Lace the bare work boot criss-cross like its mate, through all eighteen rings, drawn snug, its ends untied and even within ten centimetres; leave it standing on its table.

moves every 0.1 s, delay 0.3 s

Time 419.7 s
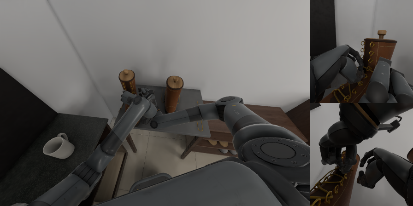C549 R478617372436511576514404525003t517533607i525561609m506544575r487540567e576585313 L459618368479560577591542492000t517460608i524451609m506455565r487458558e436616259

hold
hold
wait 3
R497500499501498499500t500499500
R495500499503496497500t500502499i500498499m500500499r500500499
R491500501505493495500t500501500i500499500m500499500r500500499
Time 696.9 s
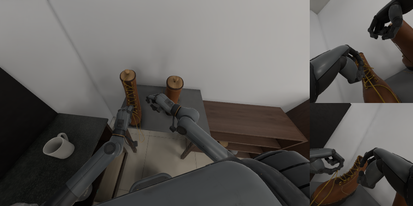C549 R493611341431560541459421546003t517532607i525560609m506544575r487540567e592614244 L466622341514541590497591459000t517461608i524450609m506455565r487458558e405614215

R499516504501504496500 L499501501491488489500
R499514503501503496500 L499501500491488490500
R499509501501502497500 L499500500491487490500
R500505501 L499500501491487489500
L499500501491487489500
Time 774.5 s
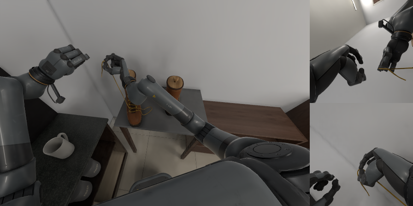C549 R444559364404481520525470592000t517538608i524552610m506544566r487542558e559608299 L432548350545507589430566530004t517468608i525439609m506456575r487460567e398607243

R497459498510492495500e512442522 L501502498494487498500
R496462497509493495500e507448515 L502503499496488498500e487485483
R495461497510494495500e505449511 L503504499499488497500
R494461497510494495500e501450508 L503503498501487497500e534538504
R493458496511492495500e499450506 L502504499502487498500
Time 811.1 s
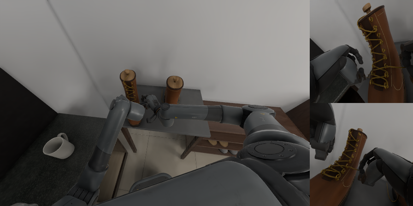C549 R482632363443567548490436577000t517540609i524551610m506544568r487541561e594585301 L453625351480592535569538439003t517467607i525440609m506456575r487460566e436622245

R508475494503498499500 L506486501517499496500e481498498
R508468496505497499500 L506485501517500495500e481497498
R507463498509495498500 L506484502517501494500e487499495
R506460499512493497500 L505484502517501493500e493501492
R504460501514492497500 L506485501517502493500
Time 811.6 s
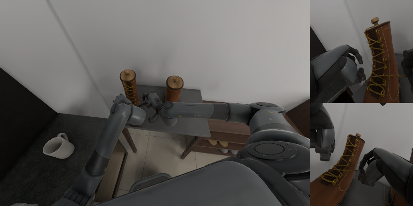C549 R485624361443566549488435575000t517540609i524551610m506544568r487541561e598579300 L455619352485583554573546450003t517467607i525440609m506456575r487460566e431622242

R502462502515492496500 L506485502517503493500
R500464503516491496500 L505485502517504493500
R500468504516491496500 L505485502516504492500
R500471504516491496500 L505485503515505492500
R500472505516491497500 L505485503514506492500
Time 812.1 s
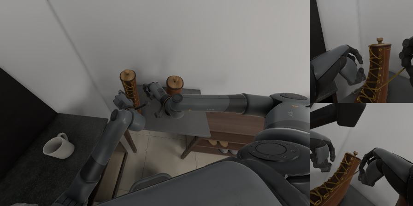C549 R488603361440558555475421556000t517540608i524551610m506544569r487541561e605566299 L459610354496562578578551463003t517467607i525440609m506456575r487460566e427622239

R499474505516491497500 L505485503514507491500
R499476505516492496500i500495497m500500499 L505485503513507491500
R499477505516492496500t501505497r500500499 L505484503513508491500
R498477505516491496500i500495496m500500498r500501498 L505484504512509491500
R498477506516491497500 L505485504511509491500
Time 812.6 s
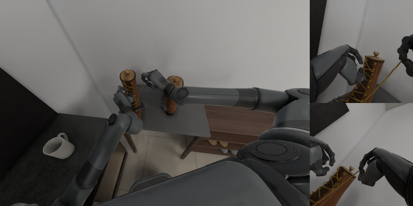C549 R487586364434545560461411524000t517540608i524551610m506544569r487541561e608561297 L462601356513538592582548468003t517467607i525440609m506456575r487460566e424622235

R498477506516491497500m500501498 L504485504510509491500
R498477506517492496500r500500499 L505485504510510491500
R497478506517492496500 L505484504509511491500
R496478506516491497500 L504484504508511491500
R496478506516491497500 L504485504507511491500
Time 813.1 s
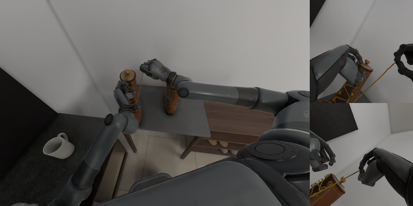C549 R486573367427532560453412490000t517540608i524551609m506544566r487542559e608563296 L466591358533514593584540464003t517467607i525440609m506456575r487460566e422622234

R497478507516491496500 L505485505506512491500e487493509
R496477507516491496500 L505484505505512491500e485492511
R496478507516491496500 L505485505504512491500
R496480506515491497500 L505485504503512491500
R497484505511493497500 L503488503502509493500
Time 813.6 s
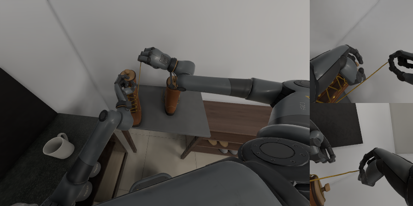C549 R484560370419520556451424457000t517540608i524551609m506545566r487542558e604556302 L470582360553493585582531452003t517467607i525440609m506456575r487460566e417620237

R498488504508496498500 L502492502502506496500
R499494502504498499500t501504498i500496498 L501496501501503498500
Rt501503498m500499501r500500501 L501498500
R500499500m500499502r500500502
hold
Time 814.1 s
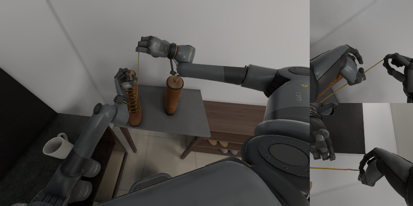C549 R483550373413513548454441434000t517540608i524551609m506545566r487542558e599550308 L472575362565480573575523439003t517467607i525440609m506456575r487460566e413617241

Rm500500502r500499502
hold
hold
hold
hold
L502499504500501500500
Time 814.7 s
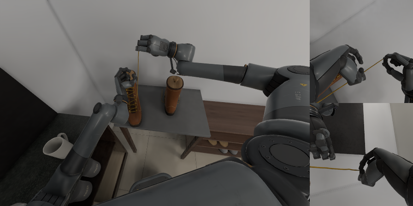C549 R482550373413513548454441433000t517539608i524550609m506544568r487541561e598550308 L472574362566480572575523438003t517467607i525440609m506456575r487460566e413617242

L505499510
L509499515
L511498518
L511497516501500500500
L510498512
L507498508
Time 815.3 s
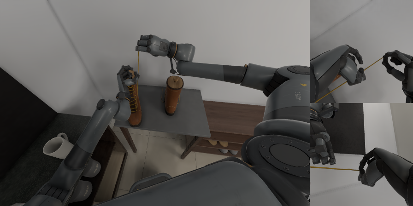C549 R482550373413513548454441433000t517539608i524550609m506544568r487541561e598550308 L475574367567480572575523437003t517467607i525440609m506456575r487460566e415616246

L504498504
L501500502
hold
hold
hold
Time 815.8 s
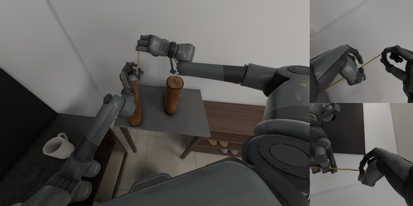C549 R482550373413513548454441433000t517539608i524550609m506544568r487541561e598550308 L479573372567479572575523438003t517467607i525440609m506456575r487460566e419615252

hold
Lt500498500i500503500
Lt500496500i499505500
hold
Lt500496500i499505500
Li499505500
Lt500497500i499505500
Lt500497500i499505499
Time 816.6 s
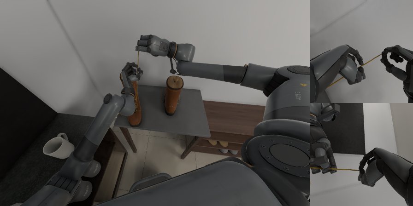C549 R482550373413513548454441433000t517539608i524550609m506544568r487541561e598550308 L479573372566479572575523438000t517464607i525444609m506456575r487460566e419615252

Lt500496500i499505499
Lt500495499i499505498
Lt500495499i500501499
Lt501497498i500503498
Lt501495497i500505496m500500497r500500497
hold
Lm500500497r500500497
Lm500500497r500500497
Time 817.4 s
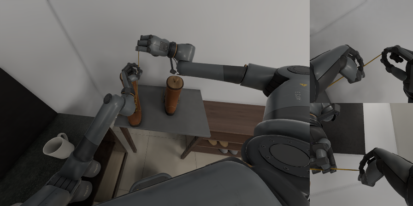C549 R482550373413513548454441433000t517539608i524550609m506544568r487541561e598550308 L479573372566479572575523438000t517460608i524448610m506456575r487460566e419615252

L500499500m500500497r500500497
L500498499m500500497r500500497
L500497499m500500497r500500497
Lm500500497r500499498
L500498500m500500497
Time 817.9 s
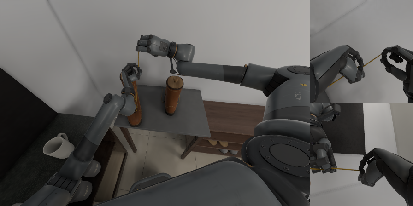C549 R482550373413513548454441433000t517539608i524550609m506544568r487541561e598550308 L479572372566479572575523438000t517460608i524449609m506456570r487460562e419615252

Lr500499499
Lr500499499
L500500500r500499499
hold
hold
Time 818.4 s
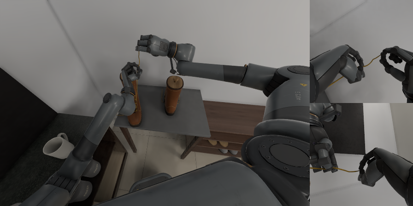C549 R482550373413513548454441433000t517539608i524550609m506544568r487541561e598550308 L479572372566479572575523438000t517460608i524449609m506456565r487458558e419615253

R504501498501500501500 L500499500
R508502495502500502500 L500498500
R513503492502500503500t501501499i500500499m500500502r500500502 L500497500
R516504491502500504500t501496499i501506499m500500505r500500504 L500496499
R514504492502500503500t501493500i501510500m500500506r500499505 L500496499
R510503494501499502500t500492501i501510500 L500496500
R506501497t500495500 L500497500
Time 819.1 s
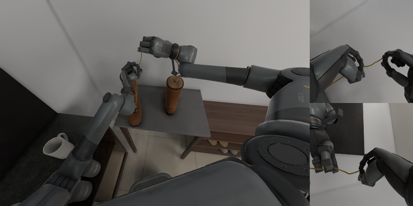C549 R486550371413510548456441432000t517539608i524550609m506544569r487541561e601550306 L479571372566479572575523438000t517460608i524449609m506456565r487458558e419615253

R504500497i500502500r500500501 L500498500
R509499495 L500498500
R515499492499500499500 L500496500500501501500
R517502490498500496500 L500487500502502503500
R515507490496499492500 L500476500504504506500
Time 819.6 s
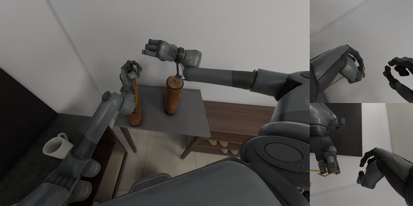C549 R491551368412506548458441431004t517532608i525561609m506544575r487540566e604550302 L479569372566479572575523438000t517460608i524449609m506456565r487458558e418614254

R509511493494499488500 L499463500506507509500
R504513496493500486500 L498453501508509512500
R502512497493501487500 L499449501508510513500e457443525
R502510498495501489500 L502448500508511514500e457430524
R501505498497500493500 L506447498509511514500e464425520
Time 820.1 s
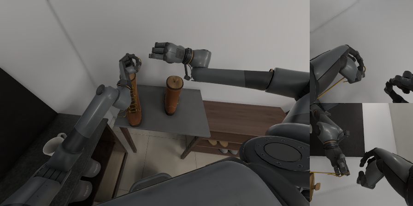C549 R498554364414519547452442434004t517532607i525561609m506544575r487540567e609545295 L479559372573481566568533435000t517460608i524449609m506456565r487458558e409606260

R501503499499500496500 L508447498509510513500e475426516
L510448497508510513500e484428511
L511448496508510514500e491432507
Re500500500 L512448496508510514500e498439505
L512448496509510514500e504447505
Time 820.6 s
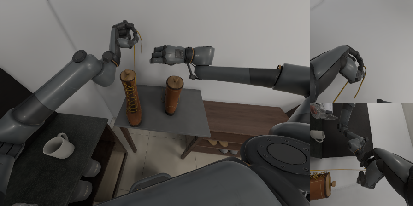C549 R499560363419537545442446439004t517532607i525561609m506544575r487540567e610541294 L482531372587491548544559432000t517460608i524449609m506456565r487458558e390571272

L512448496509510514500e508458505
L512450496508510513500
L511457496507508511500
L508466497505506508500
L504479498503504505500
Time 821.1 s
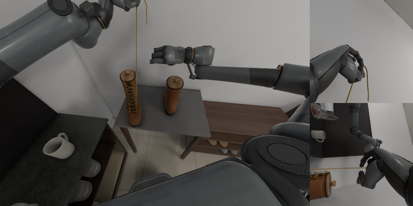C549 R499560363419537545442446439004t517532607i525561609m506544575r487540567e610541294 L489503369595508530513577438000t517460608i524449609m506456565r487458558e390540276

L502491499502502502500
L501497500
hold
hold
hold
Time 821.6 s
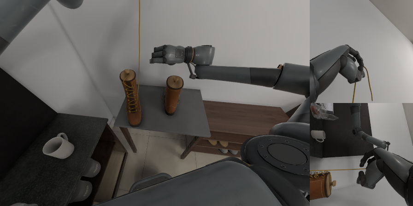C549 R499559363419537545442446439004t517532607i525561609m506544575r487540567e610541294 L493487367596519521496583444000t517460608i524449609m506456565r487458558e396536281

hold
hold
hold
hold
hold
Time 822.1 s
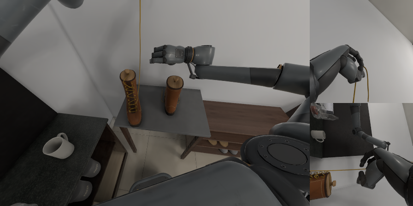C549 R499559363419537545442446439004t517532607i525561609m506544575r487540567e610541294 L493487367596519521496583444000t517460608i524449609m506456565r487458558e396536281

hold
hold
hold
hold
L500498499
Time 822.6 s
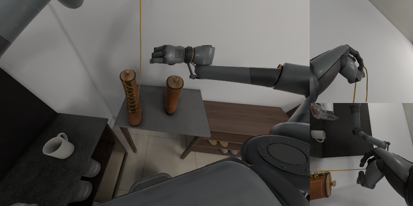C549 R499559363419537545442446439004t517532607i525561609m506544575r487540567e610541294 L493487367596519521496583444000t517460608i524449609m506456565r487458558e396536281

L500495499
L500494499
L500494499
L500494500
L499494500
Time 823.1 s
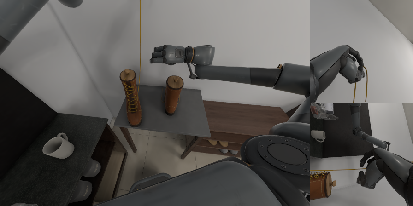C549 R499559363419537545442446439004t517532607i525561609m506544575r487540567e610541294 L493486367596519521496583444000t517460608i524449609m506456565r487458558e397536281

L500495499
L500494499
L500494500
L499494500
L499494500
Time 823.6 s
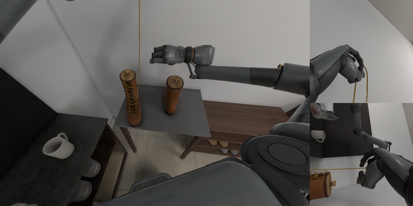C549 R499559363419537545442446439004t517532607i525561609m506544575r487540567e610541294 L493483367596519521496583444000t517460608i524449609m506456565r487458558e397534281

L500494499
L500495499
L500494499
L500494499
L500494500501499499500
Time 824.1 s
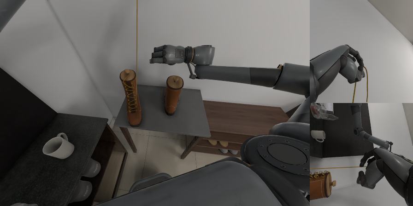C549 R499559363419537545442446439004t517532607i525561609m506544575r487540567e610541294 L493480367596519521496583444000t517460608i524449609m506456565r487458558e398532281

L499494500
L500493499500500500500
L500500499500500500500
hold
hold
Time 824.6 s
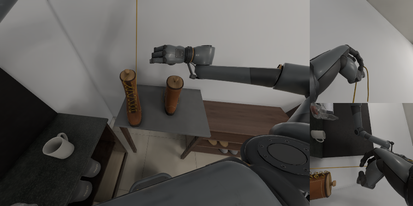C549 R499559363419537545442446439004t517532607i525561609m506544575r487540567e610541294 L493477367596518522497583445000t517461608i524450609m506456565r487458558e398530281

hold
hold
hold
hold
hold
